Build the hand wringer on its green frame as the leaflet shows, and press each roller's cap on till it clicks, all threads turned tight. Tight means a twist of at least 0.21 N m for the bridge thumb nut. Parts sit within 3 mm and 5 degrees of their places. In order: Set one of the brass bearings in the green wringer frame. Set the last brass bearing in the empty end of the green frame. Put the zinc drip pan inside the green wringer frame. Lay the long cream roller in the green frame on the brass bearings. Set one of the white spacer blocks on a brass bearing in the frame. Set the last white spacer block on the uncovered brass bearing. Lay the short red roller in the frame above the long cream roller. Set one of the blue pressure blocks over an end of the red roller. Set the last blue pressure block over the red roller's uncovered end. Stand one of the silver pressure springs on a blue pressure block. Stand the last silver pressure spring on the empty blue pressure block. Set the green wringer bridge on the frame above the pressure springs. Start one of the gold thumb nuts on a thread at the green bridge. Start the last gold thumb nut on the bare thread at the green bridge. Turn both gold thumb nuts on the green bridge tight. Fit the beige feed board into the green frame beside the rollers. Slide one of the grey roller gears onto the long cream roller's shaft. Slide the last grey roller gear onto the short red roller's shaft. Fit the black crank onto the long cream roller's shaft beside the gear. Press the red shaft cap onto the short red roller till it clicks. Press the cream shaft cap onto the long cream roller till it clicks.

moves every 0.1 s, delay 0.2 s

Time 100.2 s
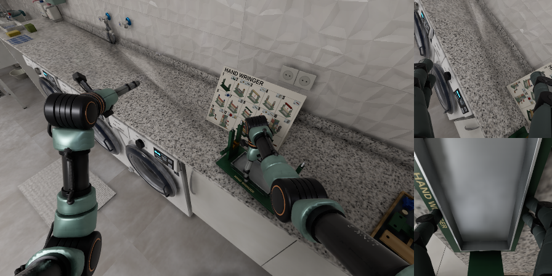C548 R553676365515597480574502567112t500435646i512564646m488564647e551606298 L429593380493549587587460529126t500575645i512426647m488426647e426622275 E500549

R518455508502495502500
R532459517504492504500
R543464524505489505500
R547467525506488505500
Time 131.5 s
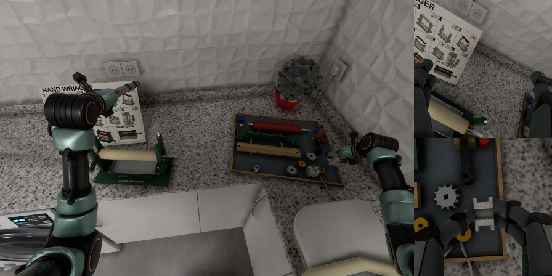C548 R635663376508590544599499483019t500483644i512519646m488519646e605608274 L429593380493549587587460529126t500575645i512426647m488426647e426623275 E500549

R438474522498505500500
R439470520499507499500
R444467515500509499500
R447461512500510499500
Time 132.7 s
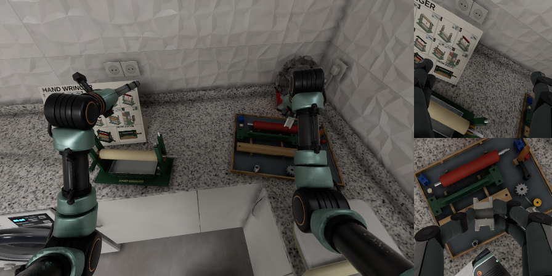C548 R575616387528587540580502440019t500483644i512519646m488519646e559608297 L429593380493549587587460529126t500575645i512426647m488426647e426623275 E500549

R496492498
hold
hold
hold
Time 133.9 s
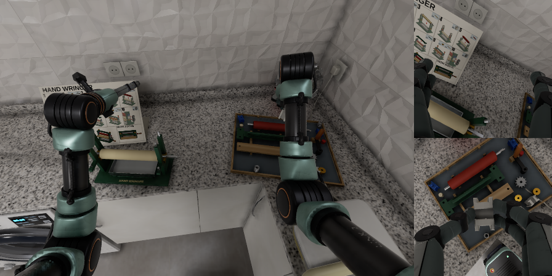C548 R571611386529587539577503436019t500483644i512519646m488519646e555606298 L429593380493549587587460529126t500575645i512426647m488426647e426623275 E500549

B494504525
B491506539
B489507551
B486508561
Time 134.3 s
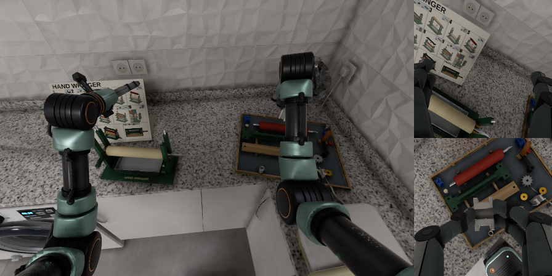C548 R571612386529588539577503436019t500483644i512519646m488519646e554606297 L429593379493549587587460529126t500575645i512426647m488426647e425623274 E500549

B484509569
B482509574
B482510578
R501499498501500500500 B481510579
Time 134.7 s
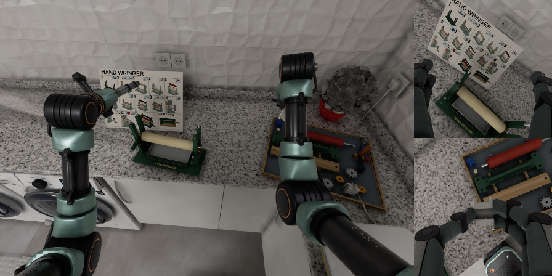C548 R571611386529587539577503436019t500483644i512519646m488519646e558606297 L429593379493549587587460529126t500575645i512426647m488426647e428623277 E500549

B482510577
B483509574
B485509566
B487508558
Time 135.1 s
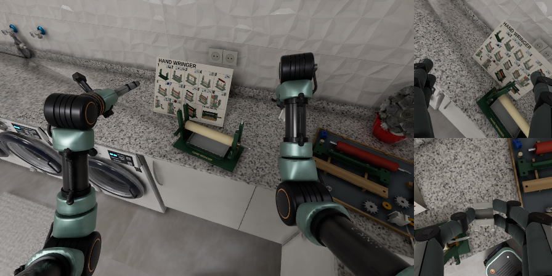C548 R572611386529587539577503436019t500483644i512519646m488519646e558606297 L429593380493549587587460529126t500575645i512426647m488426647e429623278 E500549

B489506548
R502499499 B492504536
B495503522
hold
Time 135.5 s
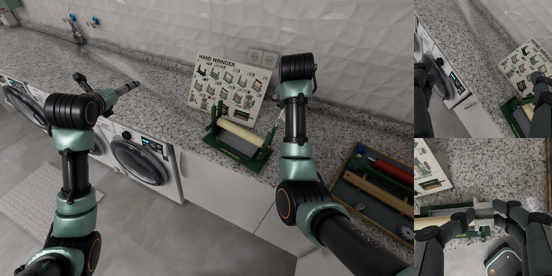C548 R572611386530587539577503436019t500483644i512519646m488519646e556606298 L429593380493549587587460529126t500575645i512426647m488426647e427623275 E500549

hold
hold
hold
hold
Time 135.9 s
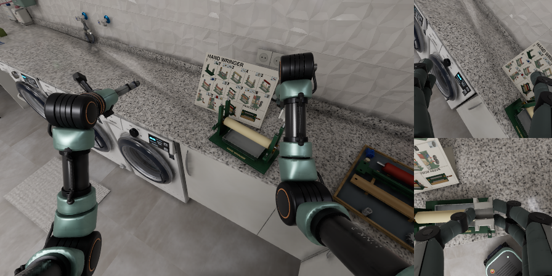C548 R571612386529587539577503436019t500483644i512519646m488519646e555606298 L429593380493549587587460529126t500575645i512426647m488426647e426622275 E500549

hold
hold
hold
hold
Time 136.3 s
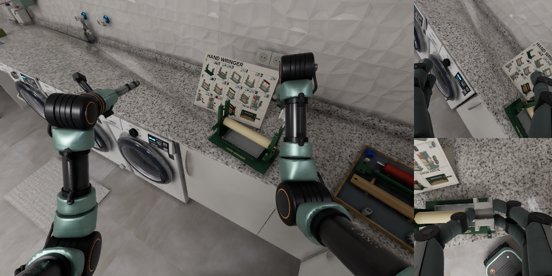C548 R571611386529587539577503436019t500483644i512519646m488519646e555606298 L429593380493549587587460529126t500575645i512426647m488426647e426623275 E500549

hold
R500500498
R500505496498500500500
R501513494497500500500
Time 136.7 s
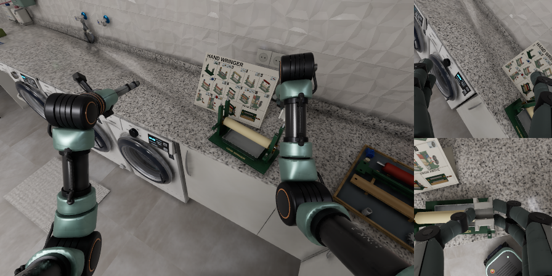C548 R571612386529587539577503436019t500483644i512519646m488519646e555607298 L429593380493549587587460529126t500575645i512426647m488426647e426623275 E500549

R502523493496500500500
R501528494496500500500
R501526496
R500520498
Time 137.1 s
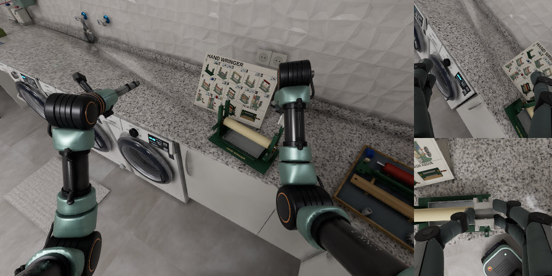C548 R572620384529589535577500436019t500483644i512519646m488519646e555609295 L429593380493549587587460529126t500575645i512426647m488426647e426623275 E500549

R500510498
hold
hold
hold
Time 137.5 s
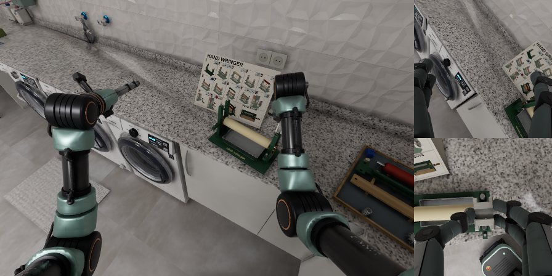C548 R572626384529589534577499436019t500483644i512519646m488519646e555611293 L429593380493549587587460529126t500575645i512426647m488426647e426623275 E500549

R501499499
R501501500
R500503500499500499500
R500504500
R500505500
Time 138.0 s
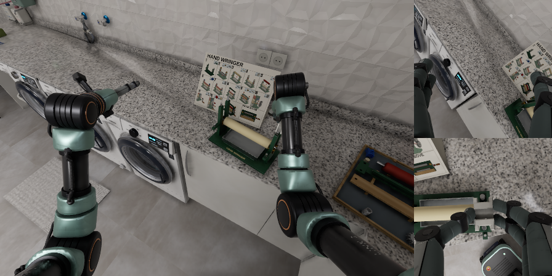C548 R572627384530589534577499436019t500483644i512519646m488519646e555611293 L429593380493549587587460529126t500575645i512426647m488426647e426623275 E500549

R500505499500501500500
R500505498
R500502499500500500500
R500500499
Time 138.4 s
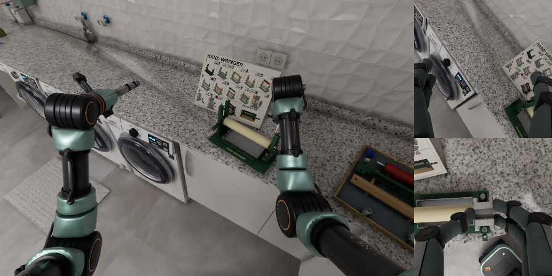C548 R572629384530589533576498435019t500483644i512519646m488519646e555611293 L429593380493549587587460529126t500575645i512426647m488426647e426623275 E500549

hold
hold
R500506498
R500513498
R500521498
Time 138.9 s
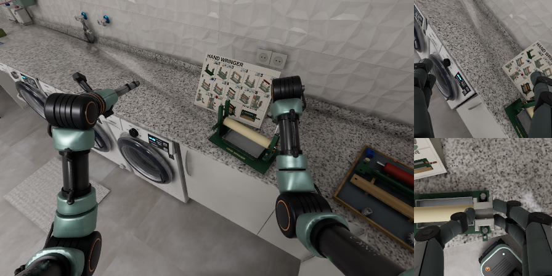C548 R572630384530589533576498435019t500483644i512519646m488519646e555612293 L429593380493549587587460529126t500575645i512426647m488426647e426623275 E500549

R501526499
R501528499
R500528499
R500525498
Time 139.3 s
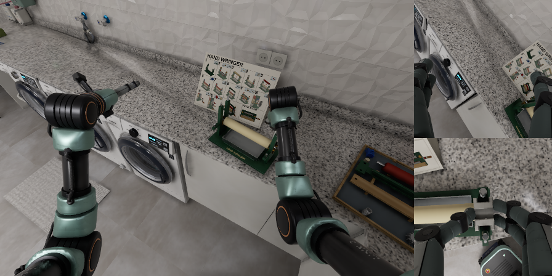C548 R572641384530590533576498435019t500483644i512519646m488519646e555614290 L429593380493549587587460529126t500575645i512426647m488426647e426623275 E500549

R500523498
R501517499
R501511499
hold
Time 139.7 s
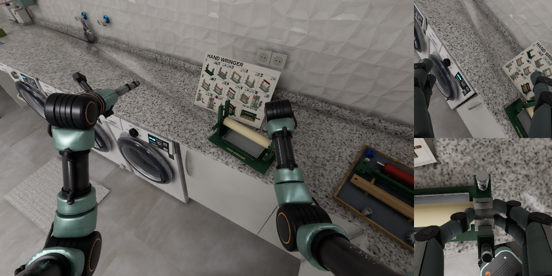C548 R572651384530589533576498435019t500483644i512519646m488519646e555616287 L429593380493549587587460529126t500575645i512426647m488426647e426623275 E500549

hold
hold
R500499499t500513495i500488496m500488496
Rt500505499i500496499m500496499
Rt500499500i500501500m500501500
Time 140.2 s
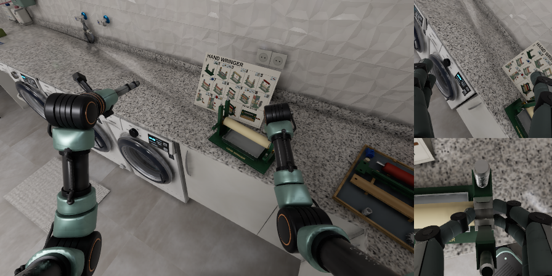C548 R572652384530589533576498435019t500483645i512519646m488519646e555616287 L429593380493549587587460529126t500575645i512426647m488426647e426623275 E500549

Rt500498500i500502500m500502500
Rt500497499i500503500m500503500
Ri500503500m500503500
Rt500498500
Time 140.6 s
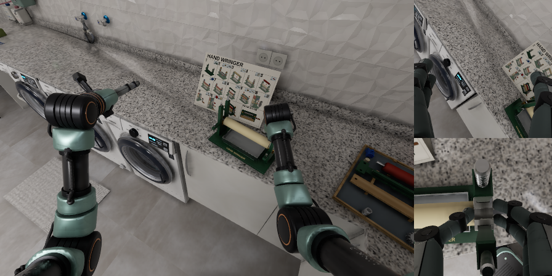C548 R572652384530589533576498435024t500480645i512521646m488521646e555616287 L429593380493549587587460529126t500575645i512426647m488426647e426623275 E500549

Rt500497500
Rt500497501m500501500
Rt500497501
Ri500501500m500501500
Rt500498500
Rt500499500
R500497498t500498500i500501500m500501500
R500489498
R500478499
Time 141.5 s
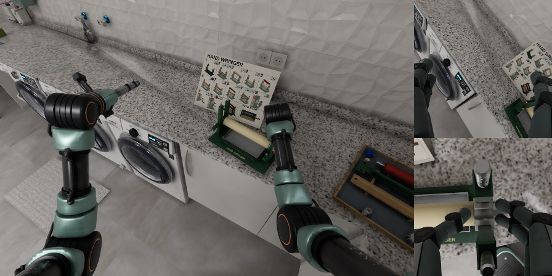C548 R572652384530589533576498435033t500475645i512524646m488524646e555616287 L429593380493549587587460529126t500575645i512426647m488426647e426623275 E500549

R500463499
R500451500
R502443501501501500500
R505446503503503501500
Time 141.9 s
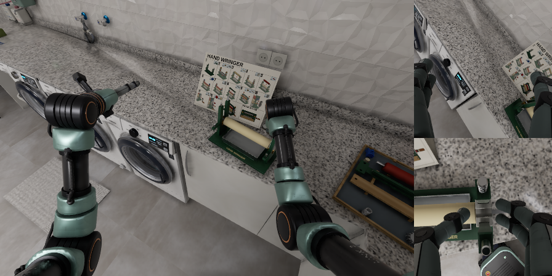C548 R572641384530589533576498436034t500474645i512525646m488525646e555614290 L429593380493549587587460529126t500575645i512426647m488426647e426623275 E500549

R518463507506509503500
R532484510508516504500
R541511504504520505500
R542530496500520505500
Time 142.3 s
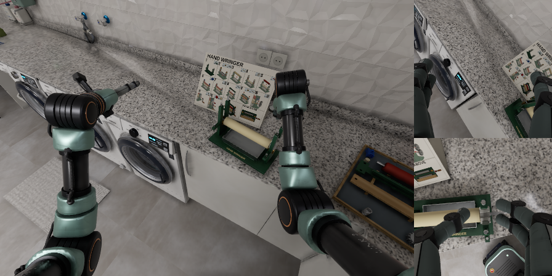C548 R579623388532588536568506427034t500474645i512525646m488525646e561609296 L429593380493549587587460529126t500575645i512426647m488426647e427623275 E500549

R540542488497519505500
R538546483496519504500
R537546478496519504500
R536544475496519503500
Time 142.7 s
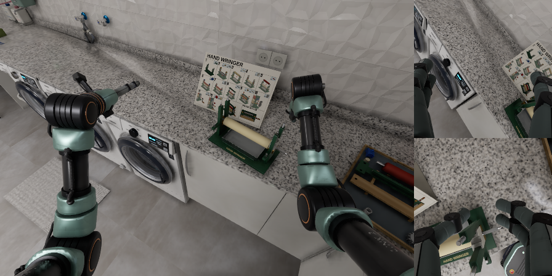C548 R593636385534591526547508412034t500474645i512525646m488525646e571610294 L429593380493549587587460529126t500575645i512426647m488426647e426623275 E500549

R536543473495518503500
R534539473495517502500
R525529478496513502500
R516519484498509501500
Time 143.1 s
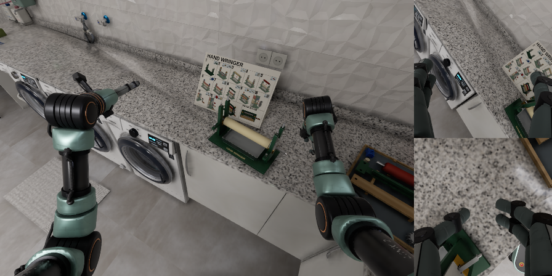C548 R610657373534593508519502402034t500474645i512525646m488525646e580611290 L429593380493549587587460529126t500575645i512426647m488426647e426623275 E500549

R507508492499504500500
R502502496
hold
hold
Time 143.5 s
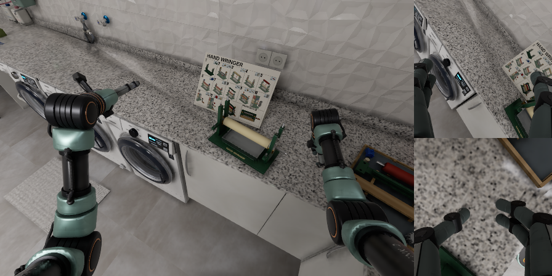C548 R615662369534594503510500401034t500474645i512525646m488525646e582611288 L429593380493549587587460529126t500575645i512426647m488426647e426623275 E500549

hold
hold
B501500497
B504501489
B508502478
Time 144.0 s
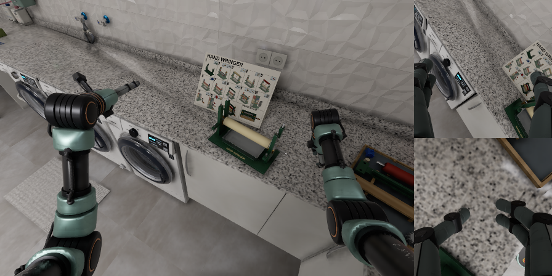C548 R615662369534594503510500401034t500474645i512525646m488525646e582611289 L429593380493549587587460529126t500575645i512426647m488426647e426623275 E500549

B513503466
B517503455
B522504443
B525504435
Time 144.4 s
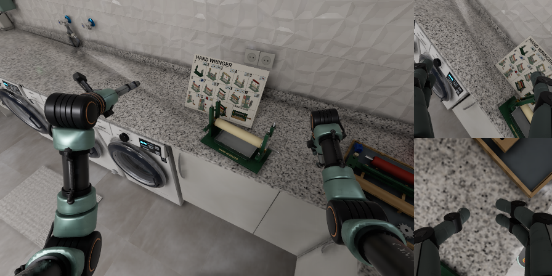C548 R615662370534594503510500401034t500474645i512525646m488525646e582611290 L429593380493549587587460529126t500575645i512426647m488426647e426623273 E500549

B527504428
B528504424
B530504420
B531505418
